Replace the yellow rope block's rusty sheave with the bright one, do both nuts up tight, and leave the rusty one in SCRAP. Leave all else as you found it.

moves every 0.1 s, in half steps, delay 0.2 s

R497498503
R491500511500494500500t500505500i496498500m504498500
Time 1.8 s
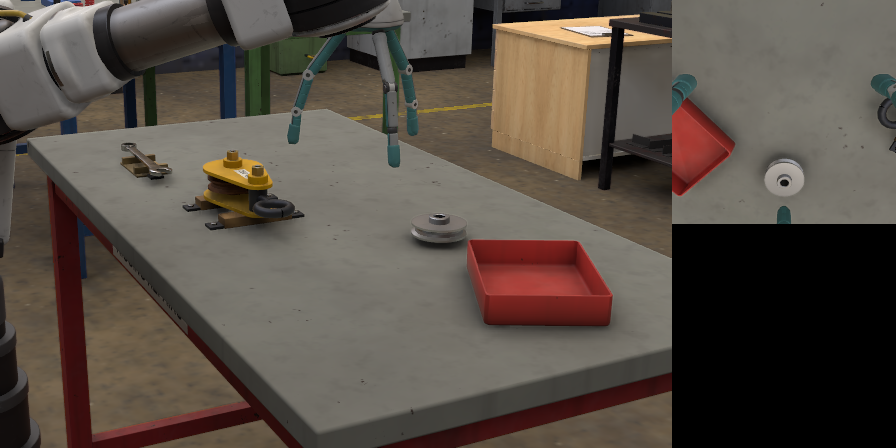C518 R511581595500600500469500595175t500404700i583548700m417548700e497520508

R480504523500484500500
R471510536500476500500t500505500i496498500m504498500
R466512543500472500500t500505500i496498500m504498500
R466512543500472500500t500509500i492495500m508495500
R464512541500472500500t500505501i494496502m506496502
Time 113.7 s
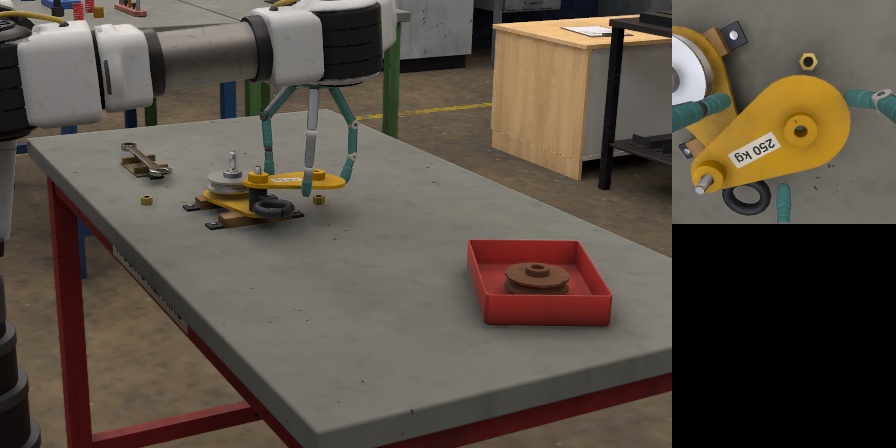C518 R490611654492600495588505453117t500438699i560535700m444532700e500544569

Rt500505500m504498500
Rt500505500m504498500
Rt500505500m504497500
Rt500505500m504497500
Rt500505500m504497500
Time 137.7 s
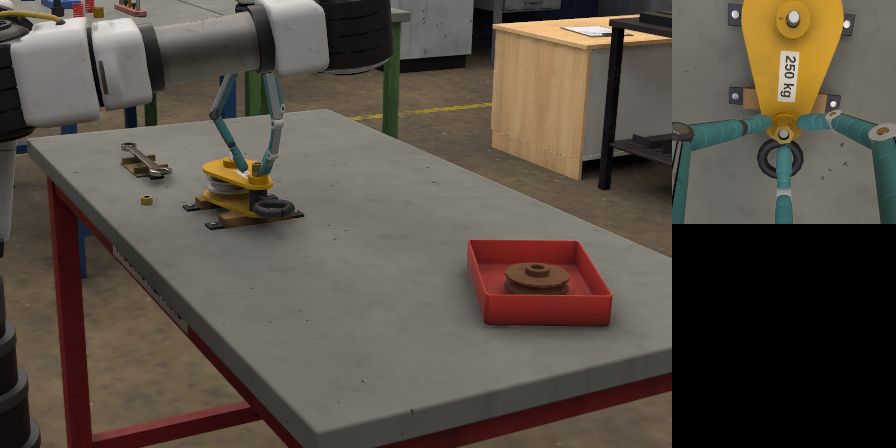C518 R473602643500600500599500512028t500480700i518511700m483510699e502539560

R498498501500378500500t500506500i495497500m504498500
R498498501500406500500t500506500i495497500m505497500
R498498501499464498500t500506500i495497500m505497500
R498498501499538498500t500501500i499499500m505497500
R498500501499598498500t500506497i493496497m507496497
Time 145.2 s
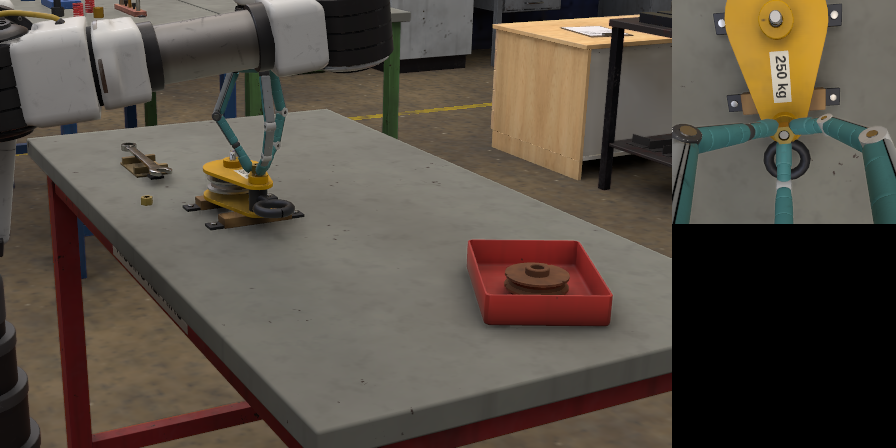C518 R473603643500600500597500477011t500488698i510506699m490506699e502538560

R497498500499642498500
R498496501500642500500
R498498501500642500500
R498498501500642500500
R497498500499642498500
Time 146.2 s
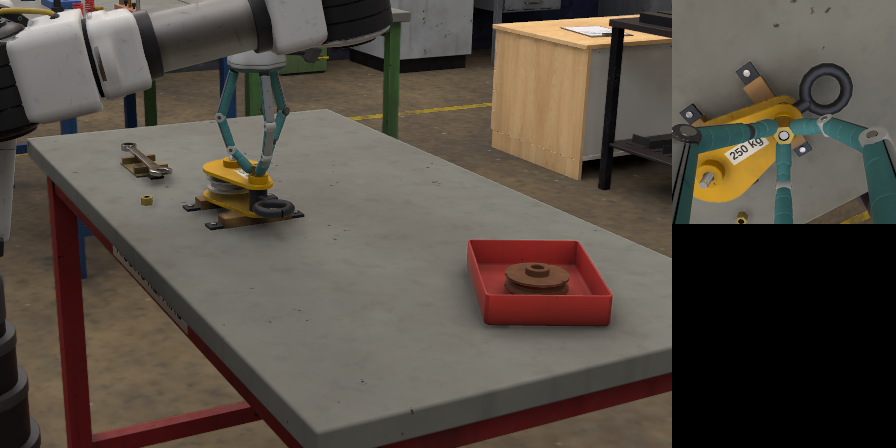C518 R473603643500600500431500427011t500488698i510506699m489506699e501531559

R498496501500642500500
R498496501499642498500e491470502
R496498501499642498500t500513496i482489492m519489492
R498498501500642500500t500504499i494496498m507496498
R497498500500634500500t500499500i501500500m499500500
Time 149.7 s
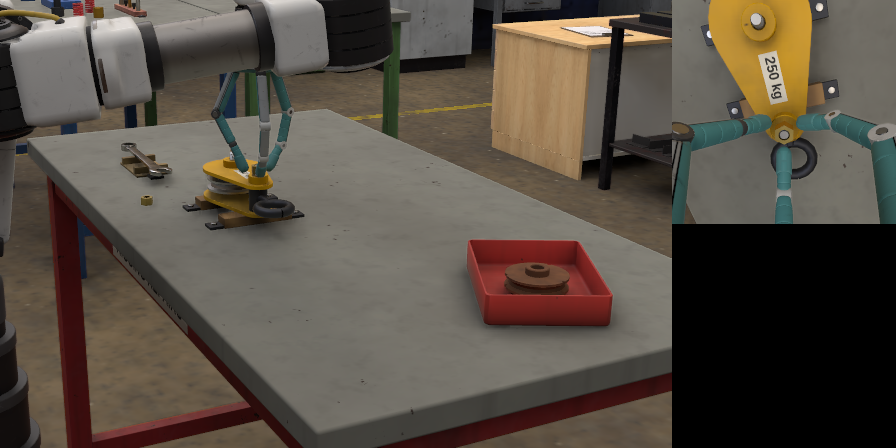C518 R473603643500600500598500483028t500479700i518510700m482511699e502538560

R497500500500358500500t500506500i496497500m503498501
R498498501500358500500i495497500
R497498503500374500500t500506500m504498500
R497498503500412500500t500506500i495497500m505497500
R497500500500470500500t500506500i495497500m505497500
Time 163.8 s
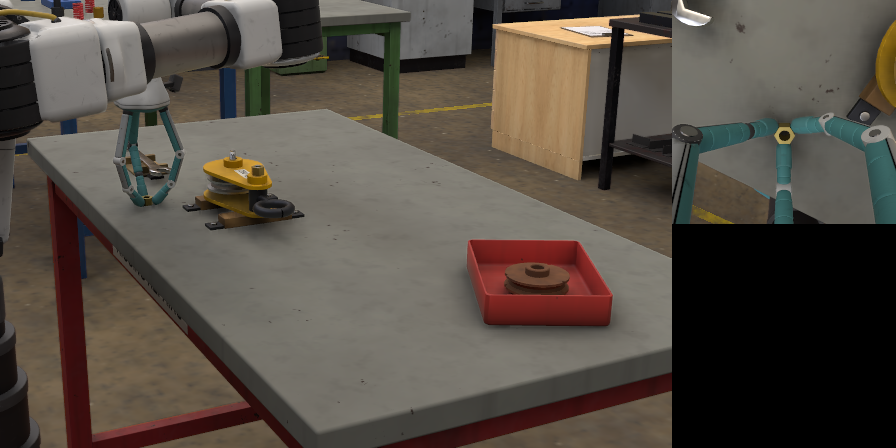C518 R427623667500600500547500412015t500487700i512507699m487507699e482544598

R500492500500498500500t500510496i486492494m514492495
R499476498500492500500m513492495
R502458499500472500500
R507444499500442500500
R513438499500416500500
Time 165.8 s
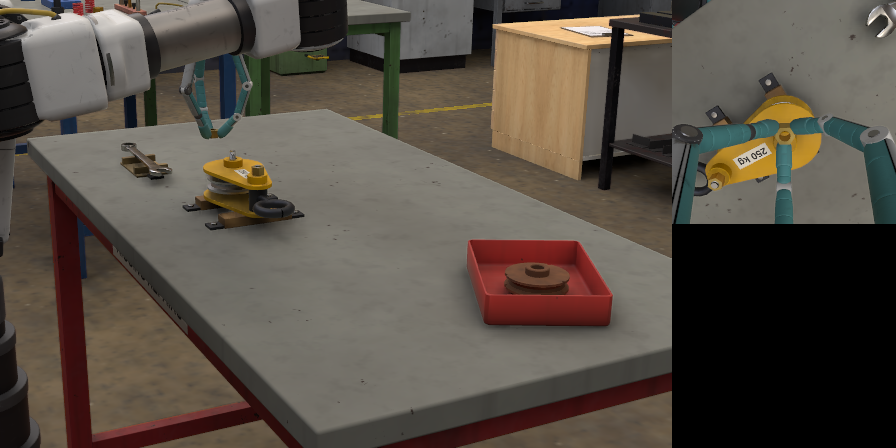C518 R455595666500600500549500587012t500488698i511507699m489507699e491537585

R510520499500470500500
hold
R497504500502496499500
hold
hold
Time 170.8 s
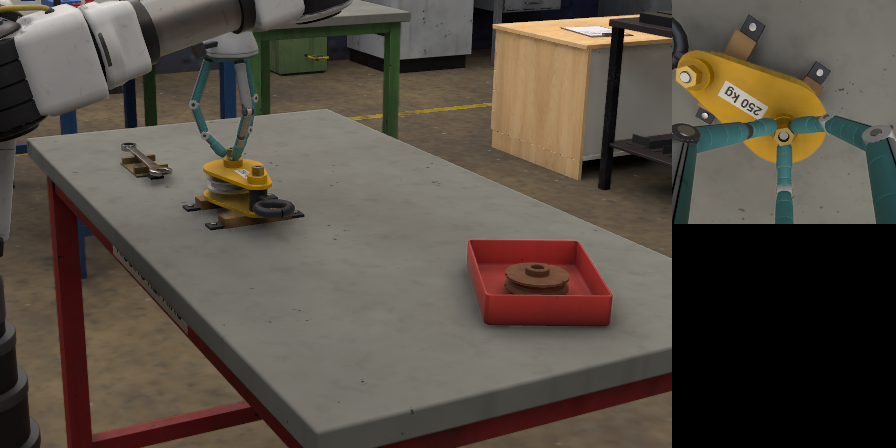C518 R461603665500600500452500588016t500485699i513507699m487508699e491528581

Rt500497500i503502500m498501500
R497498503500474500500t500498500m498501500
R497498503500432500500i502501500
R497498503500392500500i501501501m499501501
R498498501500372500500t500499501
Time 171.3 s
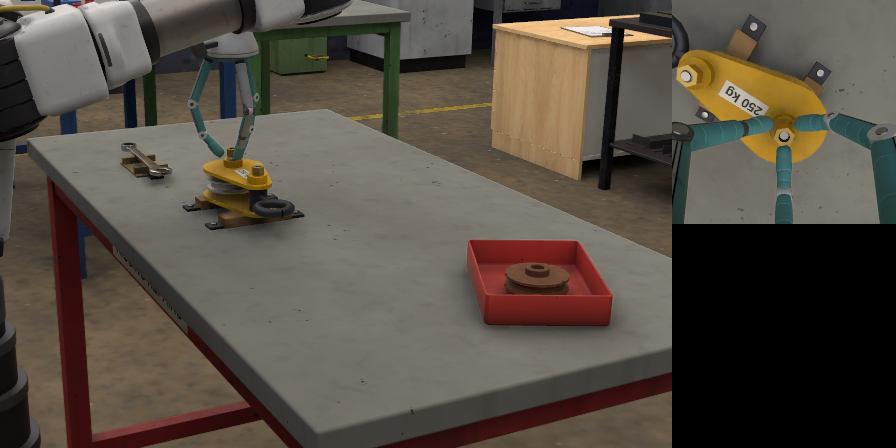C518 R461603665500600500446500584025t500481699i516509699m483509699e491528581

R498498501500364500500
R498498501500364500500
R498498501500362500500
R497498500499362498500
R498498501499362498500
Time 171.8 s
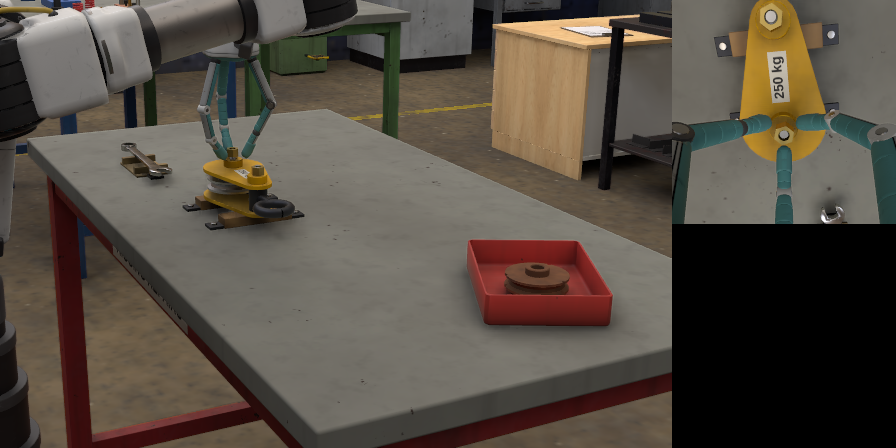C518 R461603666500600500400500506027t500480700i517510700m483510700e492532582

R496498501500362500500
R498498501500362500500
R497500500500362500500
R497498500500364500500
R496498501500364500500
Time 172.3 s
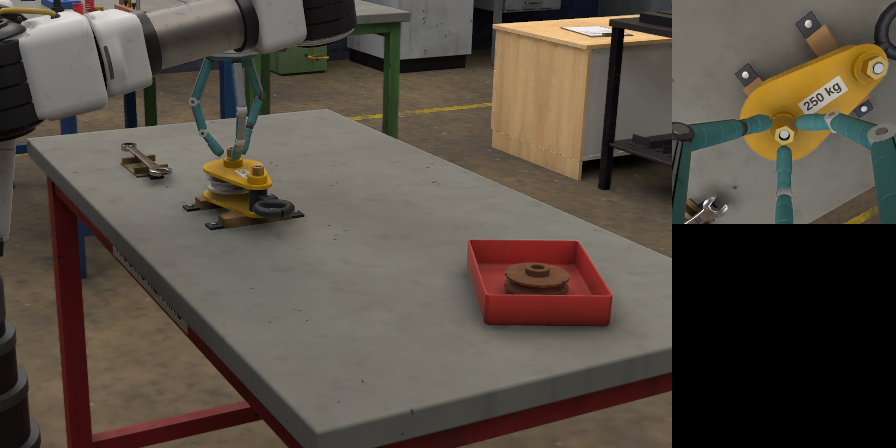C518 R461603665500600500443500418027t500480700i517510700m483510700e492535582

R498498501500362500500
R498498501500362500500
R498498501500362500500
R497498500500362500500
R497498500500362500500
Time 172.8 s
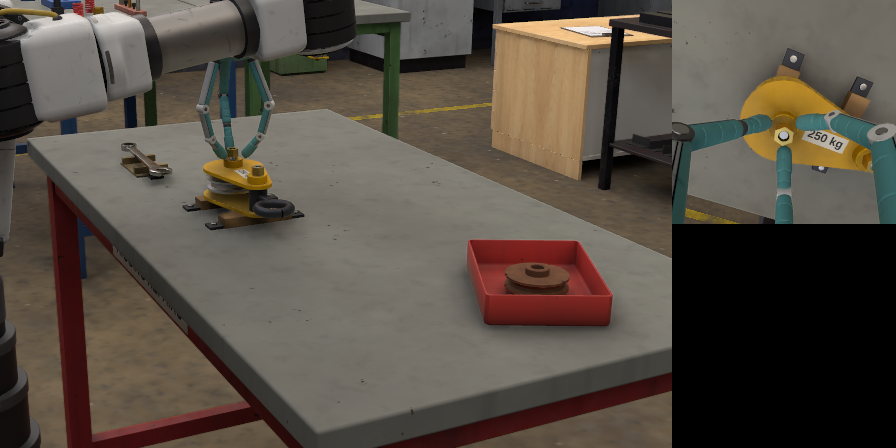C518 R462603666500600500540500408027t500480700i517510700m483510700e492537583

R497498500500362500500
R498498501500364500500
R498498501500364500500
R496498501500362500500
R496498501500362500500
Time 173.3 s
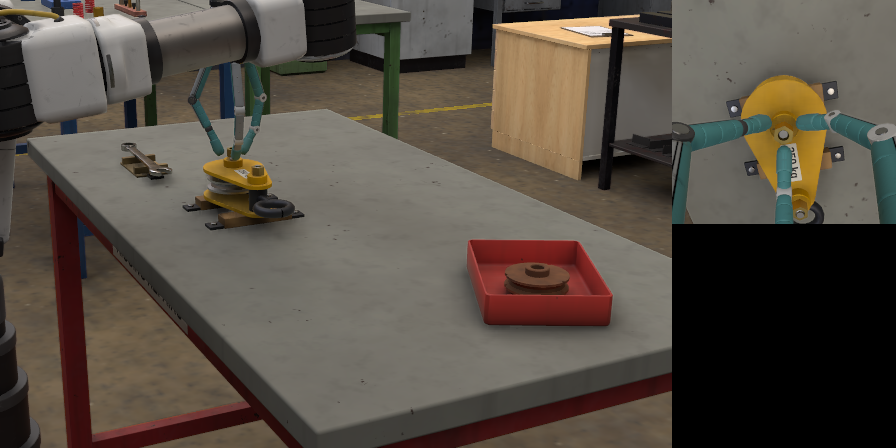C518 R461602665500600500599500486027t500480700i517510700m483510700e493539583

R497498500500362500500t500506500i495497500m505497500
R498500501500362500500
R498500501500378500500t500506500i495497500m505497500
R498498501500406500500t500506500i495497500m505497500
R497498500499464498500t500501500i495497500m505497500
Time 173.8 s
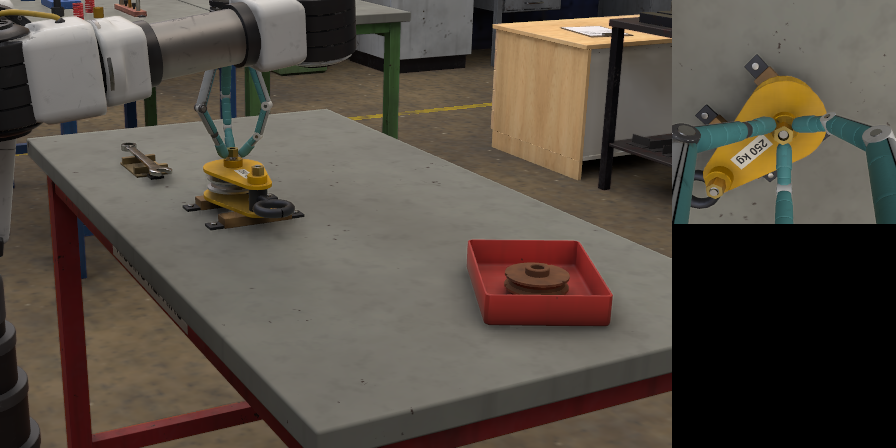C518 R461602666500600500564500577018t500485700i513508700m487508700e493541583

R497498500499538498500t500503499i499499499m502499499
R498498501500598500500t500510496i490494495m510494495
R498498501500630500500t500517493i481490491m518489491
R498498501500640500500t500519493i478488490m521487490
R498498501500642500500t500519493i477488490m522486490
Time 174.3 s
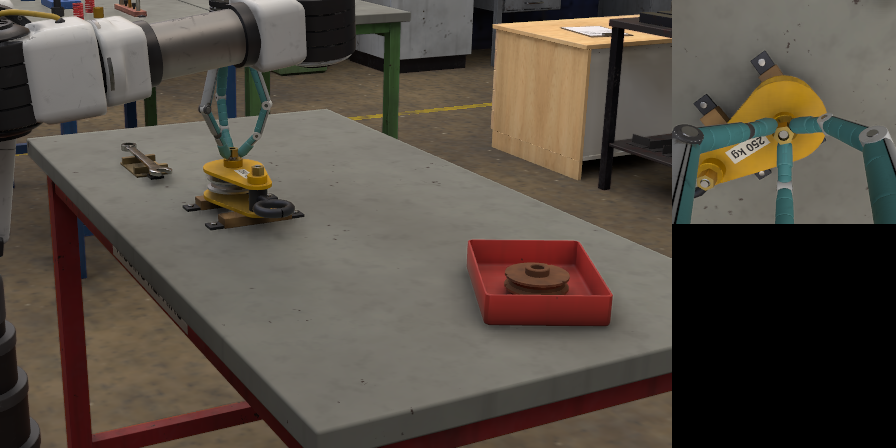C518 R461603665500600500569500572013t500487700i511506699m489507699e493541583

R498498501500642500500i476487489m522485489
R498498501500642500500t500520493i475487489m523485489
R497498500500642500500t500520492
R497498500500640500500i476487489
R497498500500640500500
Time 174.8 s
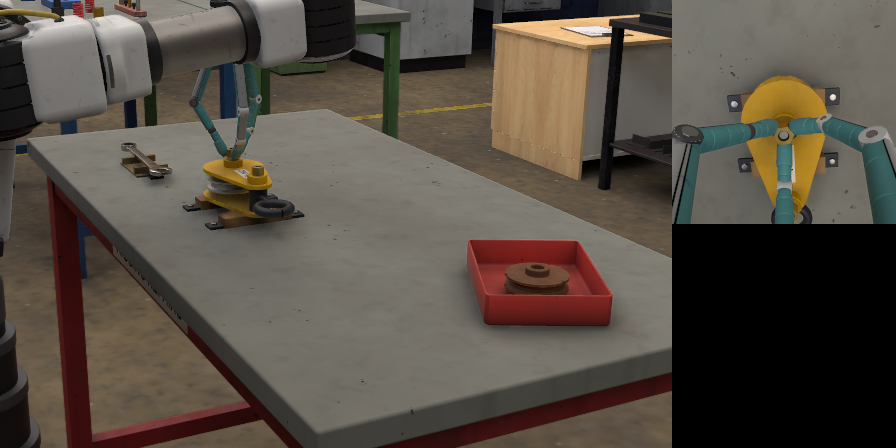C518 R461603666500600500597500477011t500488699i510506699m489507699e493540583

R497496500499642498500
R497496500499642498500
R497498500499642498500
R497498500500642500500
R497498500502642499500
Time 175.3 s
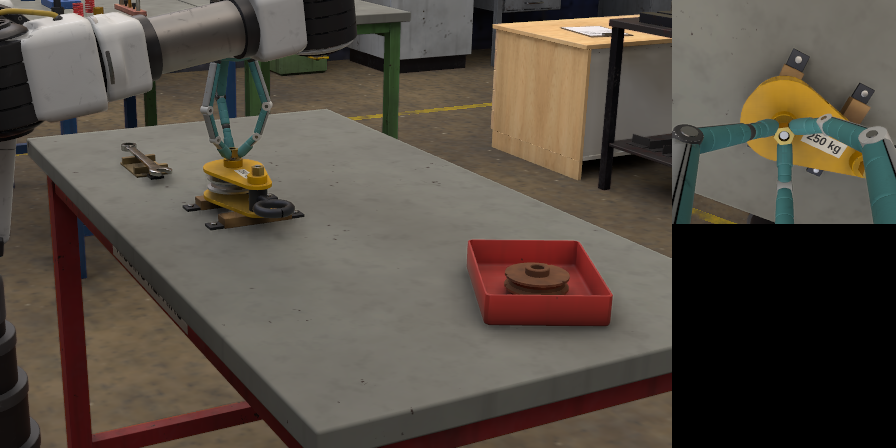C518 R461603666500600500529500404011t500488699i510506699m490507699e492537583

R497496500502642499500
R497496500500640500500
R497498500500642500500
R497498503500642500500
R496496501500642500500
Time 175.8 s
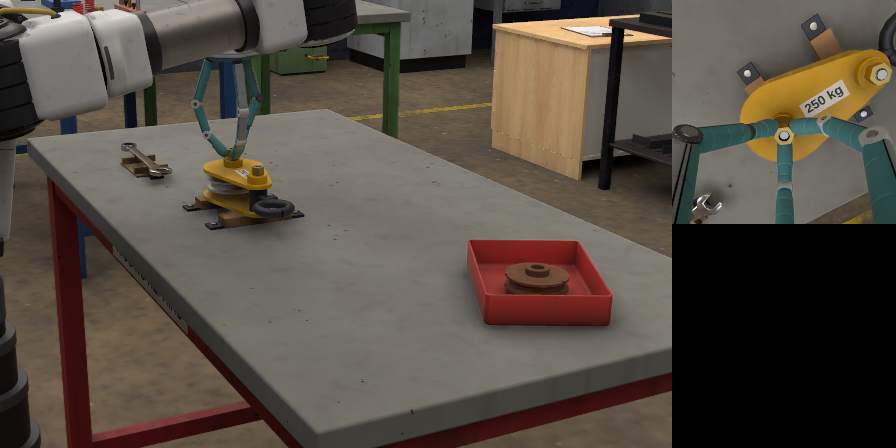C518 R461603665500600500431500427011t500488699i510506699m490507699e492535582

R496496501500642500500t500519493i475487488m523484488
R498498501500642500500t500517494i477489490m521485490
R497498503500642500500t500515495i479490491m519487491
R497498503500640500500t500508497i490495496m510493496
R497496503500640500500t500501500i500499500m501500500
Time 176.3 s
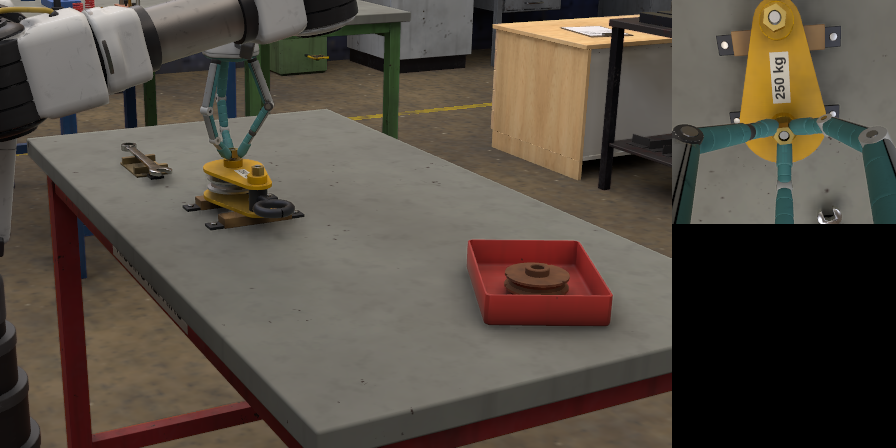C518 R461603665500600500403500523011t500488699i510506699m490507699e492532582

R498498501500616500500t500499500i501500500m499501500
R498498501500572500500t500499500i501501500m498501500
R497498500500532500500t500499500i500502500
Rt500498500i501502500m498501500
Rt500494500i505504500m495502500
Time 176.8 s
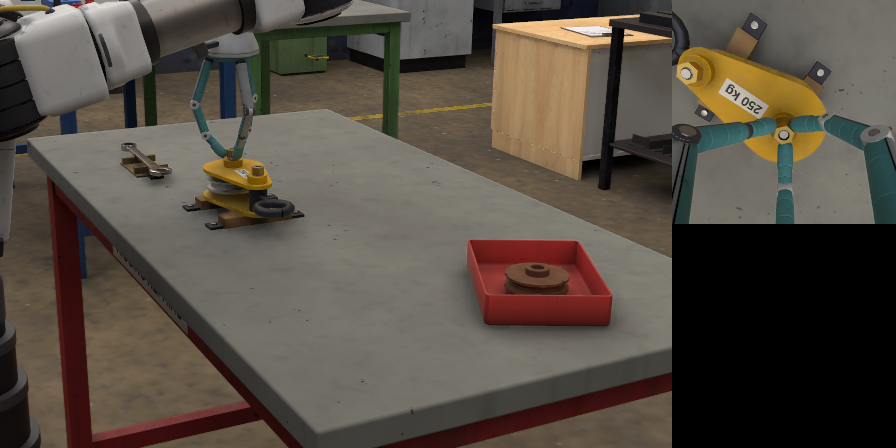C518 R461603665500600500451500587016t500485700i513506700m488508699e491528581

hold
Rt500497500i503502500
R498498501499490498500
R498498501500448500500
R497498503500404500500
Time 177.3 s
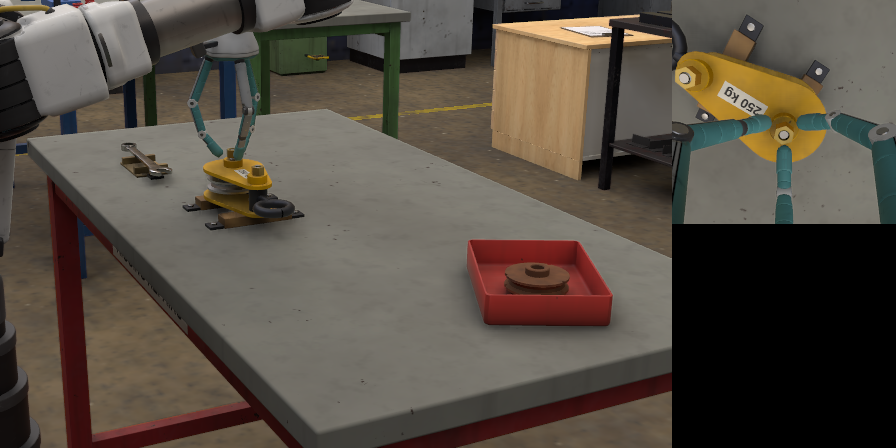C518 R461603665500600500452500588028t500479700i518510700m483510699e491528581

R498500501500374500500
R497500500500364500500
R497500500499360498500
R496498501500358500500
R497498503500358500500
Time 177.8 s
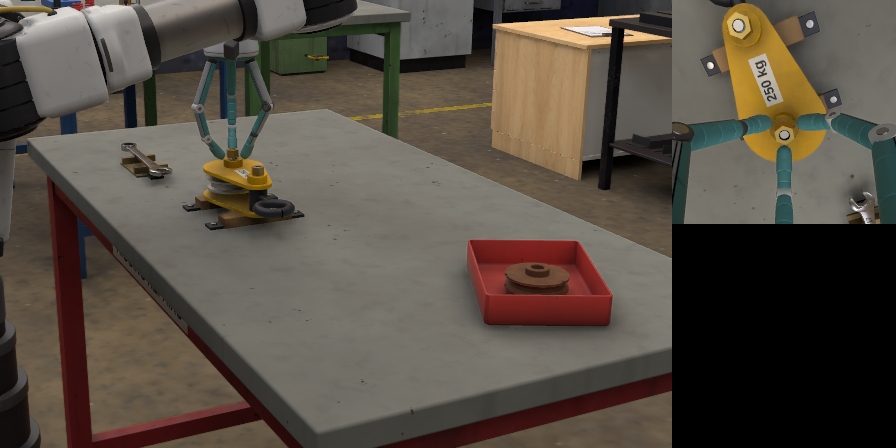C518 R461603665500600500405500532028t500480700i518510700m483510699e492531582

R498498501500358500500
R498498501500358500500
R497498500500358500500
R497500500500360500500
R497500500502360499500
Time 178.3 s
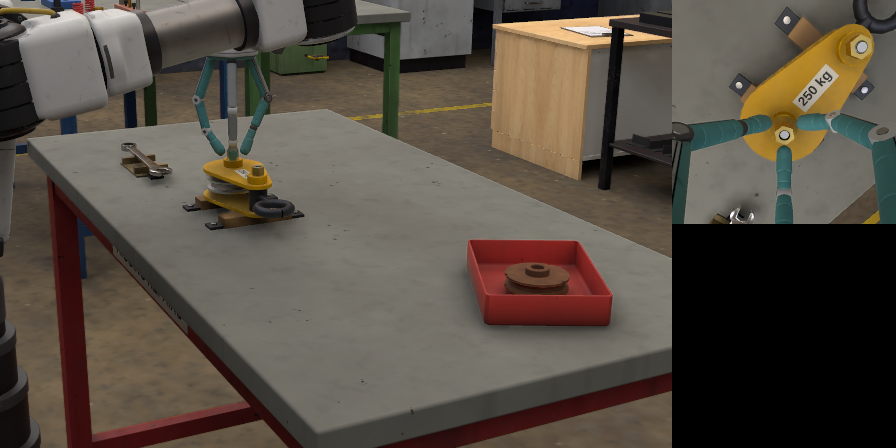C518 R461603665500600500425500434028t500480700i518510700m483510699e492534582

R497498500502358499500
R497498500500358500500
R498498501500358500500
R497498503500360500500
R497498503500358500500
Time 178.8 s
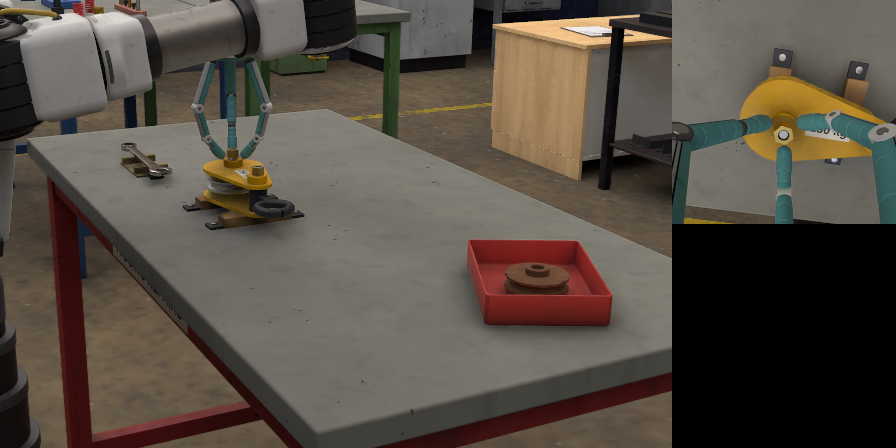C518 R461603665500600500520500402028t500480700i518510700m483510699e492537582

R497498500500358500500
R497498500500358500500
R497498500500360500500
R498498501500360500500
R498498501500358500500
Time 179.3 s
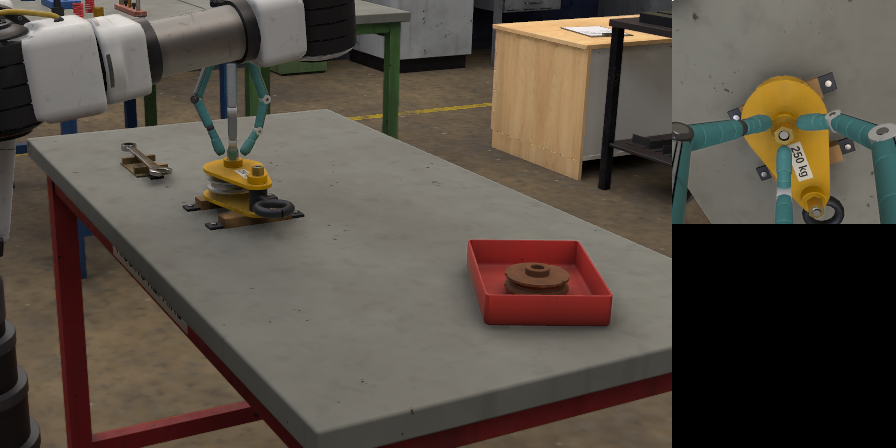C518 R461603665500600500595500468028t500480700i518510700m483510699e493539583

R498500501500358500500
R497500500500358500500t500504500i497498500m503498500
R497500500500358500500t500505500i495497500m504497500
R497498500500366500500t500505500m504497500
R498498501500398500500t500505500i495497500m504498500
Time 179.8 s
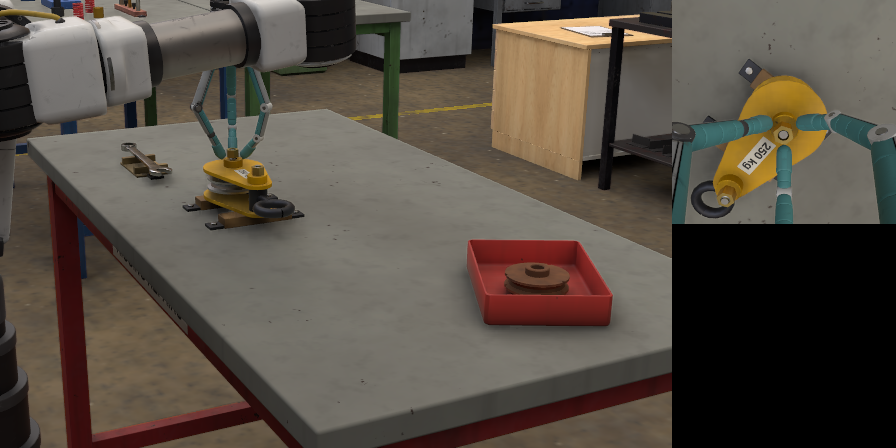C518 R461603665500600500575500566024t500482700i516510700m484509699e493541583

Rt500505500i495497500m504498500
R498498501500520500500t500502500i495497500m504498500
R497498500500582500500t500502499i498498499m501499499
R497500500499622498500t500510496i489494495m510494495
R497500500499636498500t500517493i480489490m519489491
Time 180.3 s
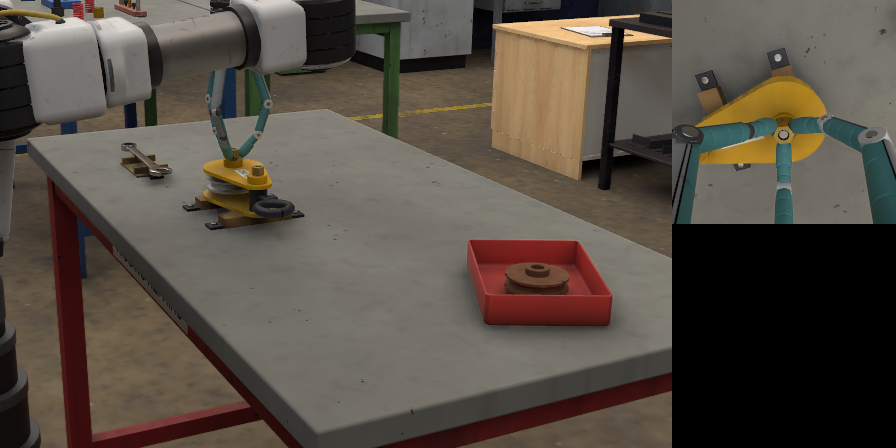C518 R461603666500600500540500592014t500486700i512506701m488507700e493542583

R497498503499640498500t500521492i474486488m524485489
R498498501500642500500
R498498501502642499500t500519493
R498498501502642499500
R498498501502642499500
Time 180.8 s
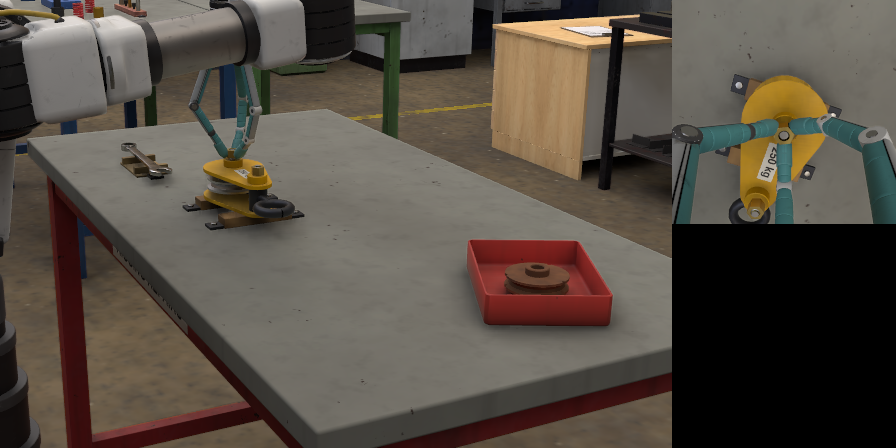C518 R461603665500600500599500516011t500488699i510506699m490506699e492540583

R498498501500642500500
R498498501500642500500
R498498501500642500500
R497498500500642500500t500517494i478488490m521487491
R497498500500642500500t500519493i476486489m523485489
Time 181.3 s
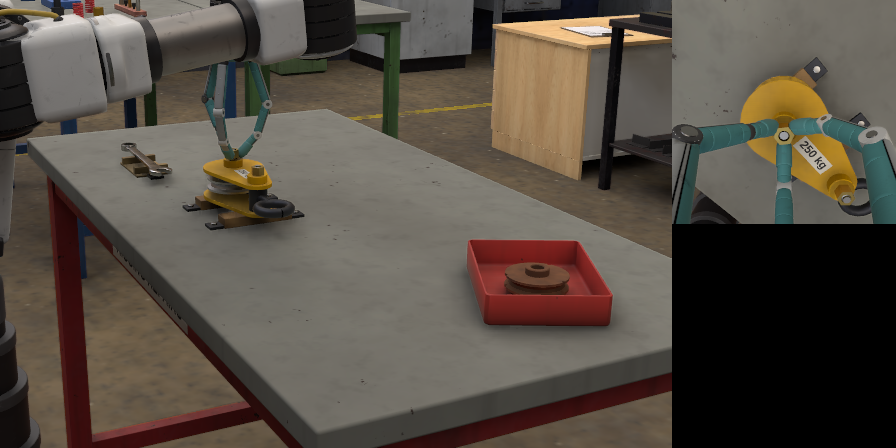C518 R461603665500600500563500422011t500488699i510506699m489506699e493539583

R497498500500642500500
R497498500500642500500t500516494i479488490m520487491
R497498500499642498500t500518493i477487489m522486490
R498498501499640498500t500519493i475486488m523485489
R497498503500640500500
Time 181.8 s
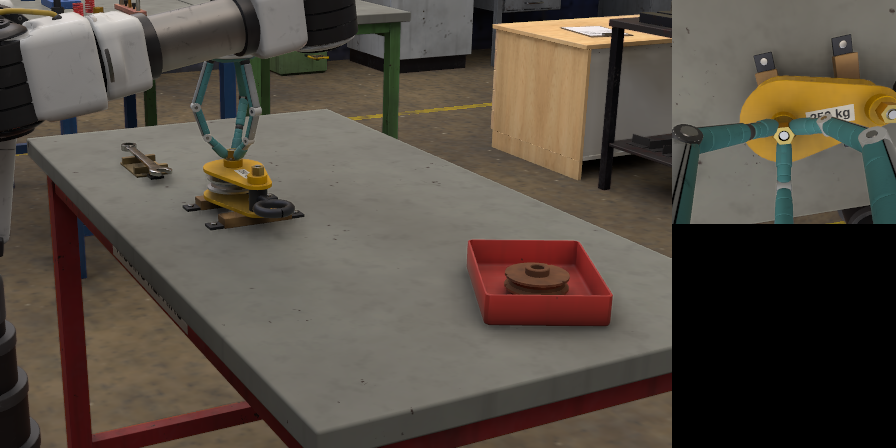C518 R461603665500600500464500407011t500488699i510506699m489506699e492536582

R498498501500642500500
R497498500500642500500t500516494i479488490m520487491
R497498503500642500500t500518494i477487489m522486490
R497498503500642500500t500519493i476486488m524485489
R498498501500642500500t500513496i483490493m517490493
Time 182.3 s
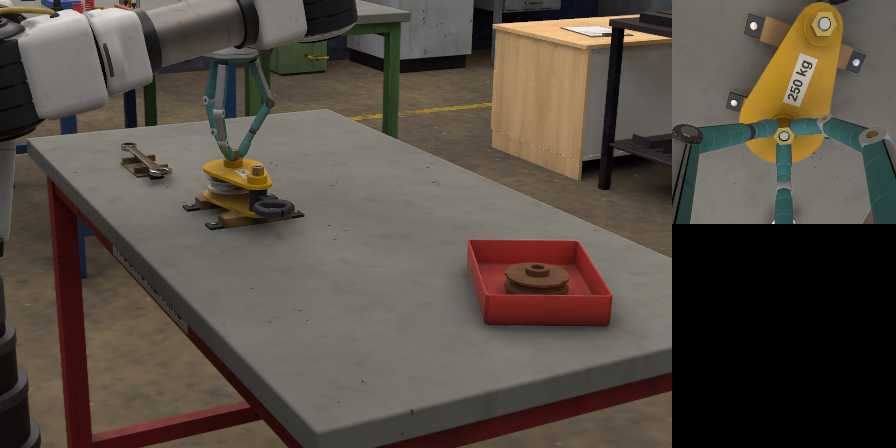C518 R461603665500600500401500484011t500488699i510506699m489506699e492533582

R498498501499642498500t500504498i495497498m505497498
R498498501499630498500t500499500i500501500m499500500
R497498500500590500500t500499500i501501500m498500500
R497498500500546500500t500498500i501501500m498500500
Rt500498500i501501500m498501500
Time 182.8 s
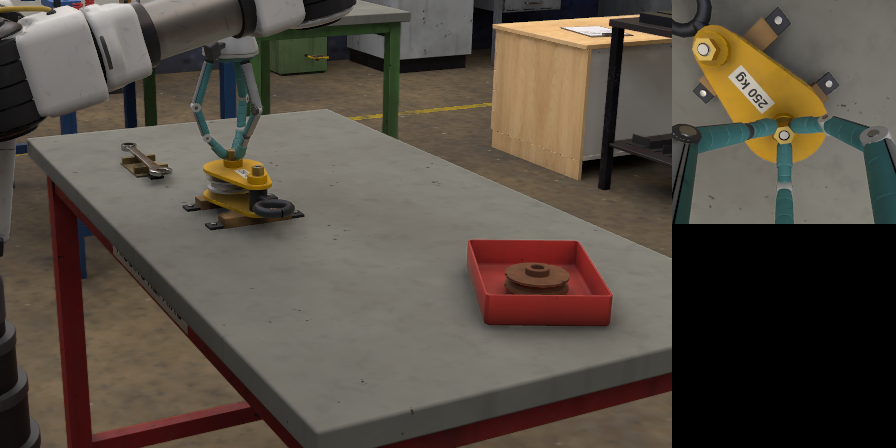C518 R461603665500600500428500570014t500487699i512507700m489507699e491529582

Rt500494500i505503500m495502500
Rt500495500m495502500
Rm497502500
R497498503500486500500m499501500
R497498503500444500500
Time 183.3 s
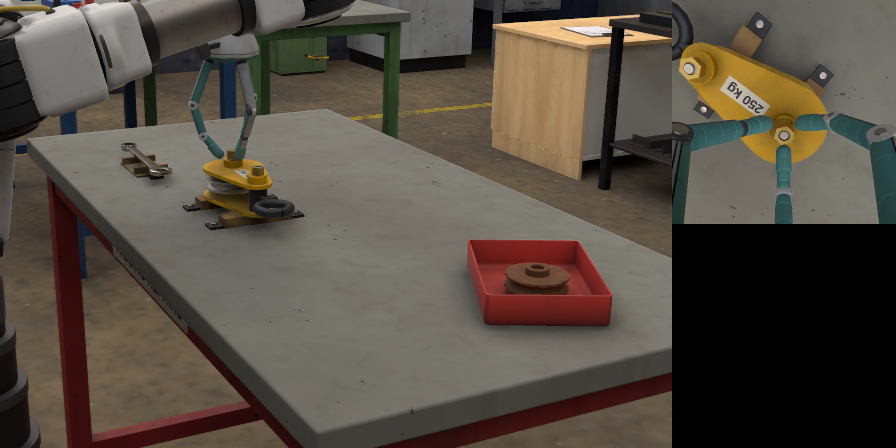C518 R461603665500600500444500583027t500480699i517510700m483509699e491529582

R498498501500402500500
R497498500500372500500
R497500500500362500500
R497500500500360500500
R498498501500360500500
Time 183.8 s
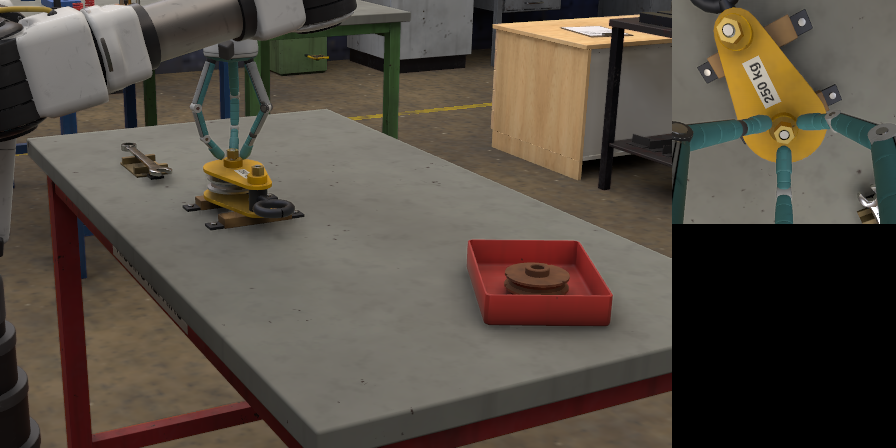C518 R461603665500600500408500540028t500480699i518510700m483510699e491531582

R498498501500358500500
R498498501500358500500
R496498501500358500500
R497500500500360500500
R497500500500358500500
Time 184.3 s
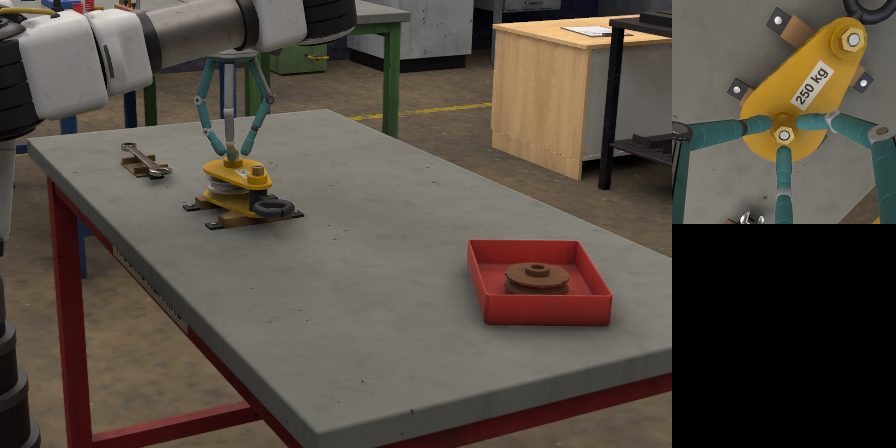C518 R461603665500600500419500441028t500480699i518510700m483510699e492534582

R497498500500358500500
R498498501500358500500
R498498501500360500500
R498498501500360500500
R496498501500358500500
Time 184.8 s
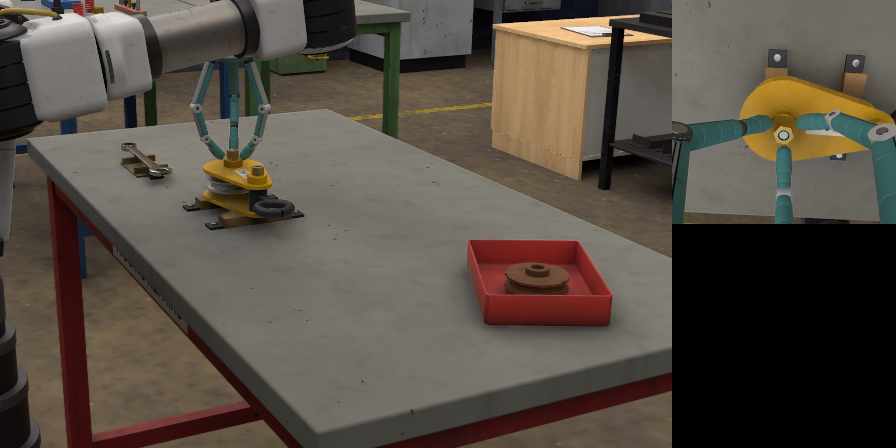C518 R461603665500600500511500401028t500480699i518510700m483510699e492537583

R496498501500358500500
R497500500500358500500
R498500501500358500500
R497498500500358500500
R497498500500358500500
